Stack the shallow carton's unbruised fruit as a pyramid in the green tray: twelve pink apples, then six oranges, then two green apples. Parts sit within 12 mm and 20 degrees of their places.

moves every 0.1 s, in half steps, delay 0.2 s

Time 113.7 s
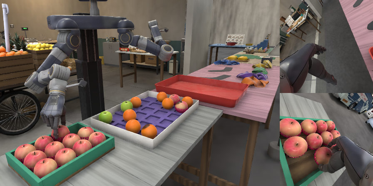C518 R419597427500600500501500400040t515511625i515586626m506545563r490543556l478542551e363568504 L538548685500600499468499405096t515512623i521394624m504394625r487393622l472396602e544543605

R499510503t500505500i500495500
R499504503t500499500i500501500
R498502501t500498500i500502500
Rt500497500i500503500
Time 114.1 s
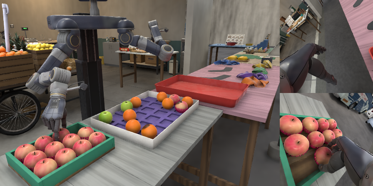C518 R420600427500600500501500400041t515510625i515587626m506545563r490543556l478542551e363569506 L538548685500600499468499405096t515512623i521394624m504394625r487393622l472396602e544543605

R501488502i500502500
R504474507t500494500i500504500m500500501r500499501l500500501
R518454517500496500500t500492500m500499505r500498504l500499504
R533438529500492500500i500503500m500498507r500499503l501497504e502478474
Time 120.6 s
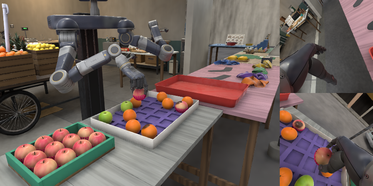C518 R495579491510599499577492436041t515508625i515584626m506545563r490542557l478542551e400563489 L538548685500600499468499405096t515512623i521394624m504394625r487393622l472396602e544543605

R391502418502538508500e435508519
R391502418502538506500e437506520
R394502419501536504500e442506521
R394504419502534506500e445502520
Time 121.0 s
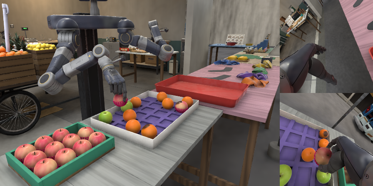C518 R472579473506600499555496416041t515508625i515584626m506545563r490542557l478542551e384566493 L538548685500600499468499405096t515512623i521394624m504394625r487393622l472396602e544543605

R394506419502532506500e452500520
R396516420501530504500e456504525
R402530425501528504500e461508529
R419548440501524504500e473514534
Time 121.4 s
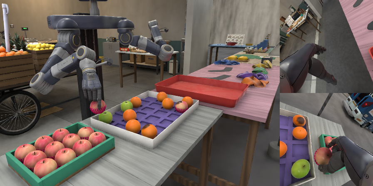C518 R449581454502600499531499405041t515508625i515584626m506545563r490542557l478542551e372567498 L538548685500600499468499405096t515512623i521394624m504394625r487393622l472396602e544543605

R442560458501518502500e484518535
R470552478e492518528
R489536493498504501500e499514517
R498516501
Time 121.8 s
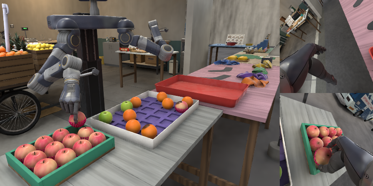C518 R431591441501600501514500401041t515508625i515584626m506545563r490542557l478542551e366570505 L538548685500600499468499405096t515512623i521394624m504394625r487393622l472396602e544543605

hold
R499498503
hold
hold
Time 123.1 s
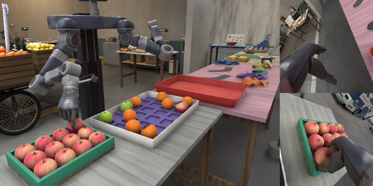C518 R430596440500600500512500401041t515508625i515584626m506545563r490542557l478542551e365572508 L538548685500600499468499405096t515512623i521394624m504394625r487393622l472396602e544543605

R499518503
R500516500t501514499i501486499r500501499
R498510501t500505500i500495500
R499506503t500499500i500501500r500499500
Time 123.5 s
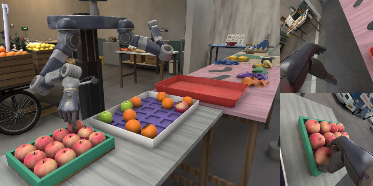C518 R430598440500600500512500401041t515509625i515584626m506545563r490542557l478542551e366573509 L538548685500600499468499405096t515512623i521394624m504394625r487393622l472396602e544543605

Rt501497500i500502500r500499500
Rt500496500i500502500
R501490504t501496500
R506474504t501493500i500503500m500500501r500500501
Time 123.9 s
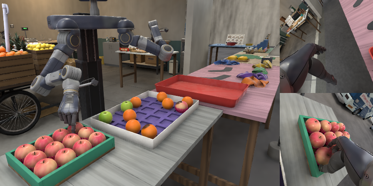C518 R430600440500600500512500401042t515509625i515587626m506545563r490542556l478542551e366574510 L538548685500600499468499405096t515512623i521394624m504394625r487393622l472396602e544543605

R520448504500498500500t501490500i500505500m500499505r500499504l500499501
R540432506500494500500m500498507l501498505e516464444
R577448511500488500500t500497500m500499507r500499507l500499504e536464436
R608474515500484500500m500500506l500499503e560470438
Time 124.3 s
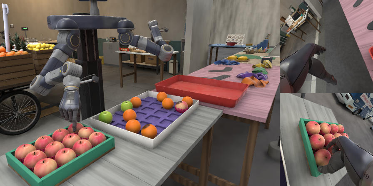C518 R432594440500600500513500401050t515502625i515591626m506544565r490541558l478541551e367572506 L538548685500600499468499405096t515512623i521394624m504394625r487393622l472396602e544543605

R624494519500482500500r500500504l500500502e573476447
R628504519500480500500r500500502e578478456
R626508520499480498500m500500501r500500502l500500502e582478463
R624506519499480498500e582476469
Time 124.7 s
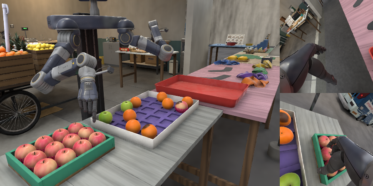C518 R454587443500600500523500403054t515499625i515593626m506543573r490540564l478540556e378565493 L538548685500600500468500405096t515512623i521394624m504394625r487393622l472396602e544543605

R610506515497484499500l500500502
R590504513499488498500
R562504509499494498500l501500501
R537502505
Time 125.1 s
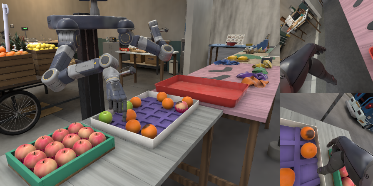C518 R481589447499600500537500407054t515499625i515593626m506543574r490540566l478540558e396560486 L538548685500600499468499405096t515512623i521394624m504394625r487393622l472396602e544543605

R516500503
Rl500499501
hold
hold
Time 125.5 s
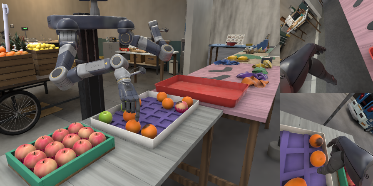C518 R491590449500600500539500408054t515499625i515593626m506543574r490540566l479540559e405558486 L538548685500600499468499405096t515512623i521394624m504394625r487393622l472396602e544543605

hold
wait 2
R496500499
hold
hold
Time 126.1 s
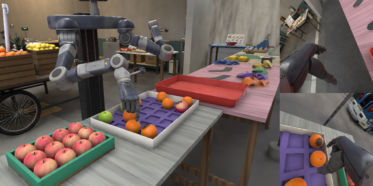C518 R491590448500600500539500408054t515499625i515593626m506543574r490540566l478539560e404558486 L538548685500600499468499405096t515512623i521394624m504394625r487393622l472396602e544543605

hold
R496502501497500499500i500499500
R495508504492500496500t500507501i500493501m500500499r500500499l501501499
R494520506484500490500t500501500i500499500m500500501l501500500
R494530508479500488500t500508500i501493500m500500499r500500498l500500499e471530520
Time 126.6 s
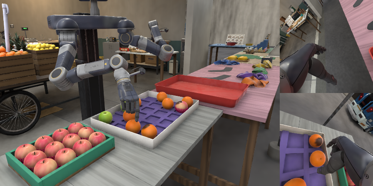C518 R491590448501600498539498408054t515499625i515593626m506543574r490540566l478539560e404559486 L538548685500600499468499405096t515512623i521394624m504394625r487393622l472396602e544543605

R496540506484500489500t500499499i500503499m500500501r500500501l500500501
R499544503489500493500t500503500i500497500m500501500r500501500l500500499
R500536500494500496500t500497500i500504500m500500501r500500501l500500501
R499524498497500499500t500503500i500496500
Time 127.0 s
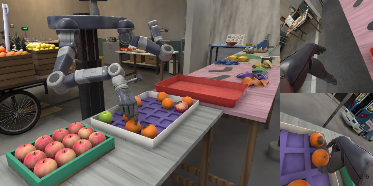C518 R490598449508599486539484409047t515504625i515589626m506543574r490540566l479539560e398565490 L538548685500600499468499405096t515512623i521394624m504394625r487393622l472396602e544543605

R497512499t500510500i500490500
Rt500510500
Rt500499500i500501500
Rt500505500i501494500m500500499r500500499l501500498
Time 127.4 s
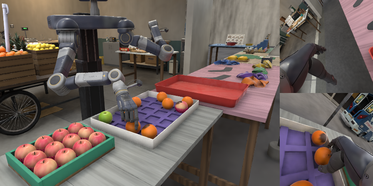C518 R491602449509598484539482410043t515507625i515585626m506543574r490540566l478539560e397568492 L538548685500600499468499405096t515512623i521394624m504394625r487393622l472396602e544543605

Rt500513499i501486499m500500497r500500497l501500497
R498496501t501518499i502481499
R498486501m500500497r500500497l501500497
R496472499t501519498i501481498m500500497r500500497
R489448491t501520498m500500497l501500497
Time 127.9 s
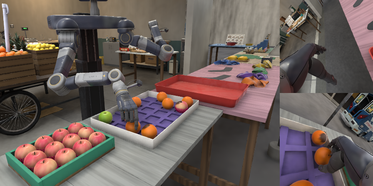C518 R490603449509598484539482409041t515508625i515584626m506543572r490540564l479539558e397568493 L538548685500600499468499405096t515512623i521394624m504394625r487393622l472396602e544543605

R477428482502502499500m500500497r500500497e492472475
R457418466503504501500t501519498m500500497l500500498e482464470
R439420448505506503500m500500497r500501497l500500498e472464473
R423436432507508502500e464468480
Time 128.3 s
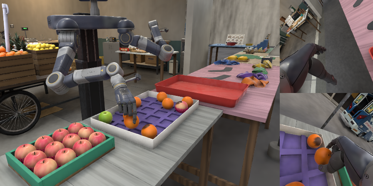C518 R488592447509598485538482409039t515509625i515583626m506543568r490540561l479539554e396564490 L538548685500600499468499405096t515512623i521394624m504394625r487393622l472396602e544543605

R413452425507510502500m500500497r500501498l500501498e460472486
R408468423508510504500e459476490
R409478420508510504500m500501498r499501499e461478492
R409486420507510502500e466478492
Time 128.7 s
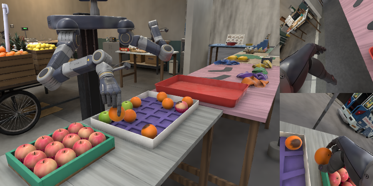C518 R473579433507599489533487406039t515509625i515583626m506543565r490541558l479539552e389557485 L538548685500600499468499405096t515512623i521394624m504394625r487393622l472396602e544543605

R407492421506510504500m500501499r499501499l500501500e471478495
R407496421506510504500e477476493
R407498421505510503500e480476492
R407504421505510503500r500502499l500501499e487476492
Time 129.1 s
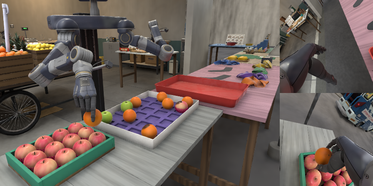C518 R453576415503600494526493404040t515509625i515583626m506544563r490541557l479540551e381553484 L538548685500600499468499405096t515512623i521394624m504394625r487393622l472396602e544543605

R412512423505508503500e494474489
R425522436504506501500
R440528452503506501500
R464528472
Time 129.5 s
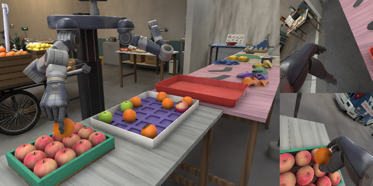C518 R433577398501600499520499402040t515509625i515583626m506545563r490543556l478542551e378547482 L538548685500600499468499405096t515512623i521394624m504394625r487393622l472396602e544543605

R486522488
R497512499
R499502503
hold
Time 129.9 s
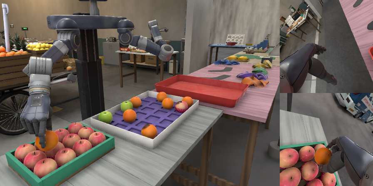C518 R424584390500600501517501401040t515509625i515583626m506545563r490543556l478542551e378547481 L538548684500600500468500405096t515512623i521394624m504394625r487393622l472396602e544543605

hold
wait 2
R501496504
hold
R501496502
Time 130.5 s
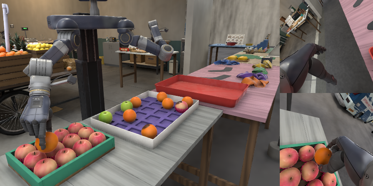C518 R424584390500600500517500401040t515509625i515583626m506545563r490543556l478542551e378547481 L538548685500600500468500405096t515512623i521394624m504394625r487393622l472396602e544543605

hold
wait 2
R499506503
R501514504
R501516502
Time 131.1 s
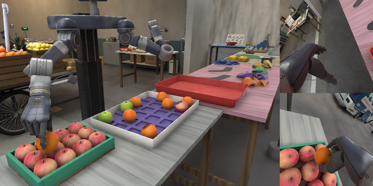C518 R424584390500600500517500401040t515509625i515583626m506545563r490543556l478542551e378547481 L538548685500600500468500405096t515512623i521394624m504394625r487393622l472396602e544543605

R501514502t500514499i502486499
R499510503t500505500i501495500
R499504503t500499500i500501500
R499500503t500498500i499502500
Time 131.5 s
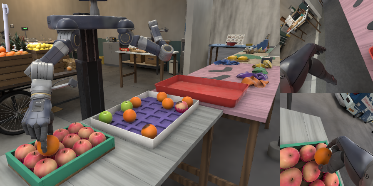C518 R425588390500600500517500401040t515509625i515583626m506545563r490543556l478542551e379549482 L538548685500600500468500405096t515512623i521394624m504394625r487393622l472396602e544543605

R499498503t500497500i499503500
R499486503t500497500i500503500
R502470506t500495500i500505500m500500501r500499501l500500501
R513448521500496500500t500495500i500507500m500499505r500498503l500498504
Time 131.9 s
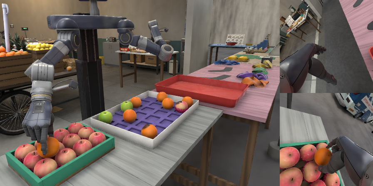C518 R425588390500600500517500401044t515506625i514586626m506545563r490543556l478542551e379549482 L538548685500600499468499405096t515512623i521394624m504394625r487393622l472396602e544543605

R526434542500492500500t500496500m500498507r500498507l501497504e484484497
R546454571500486500500m500499508r500500505l501499504e481502506
R565486597500480500500m500500506r500500502l501500502e487526517
R575508608502474499500m500501504r500500502l500500502e495540523
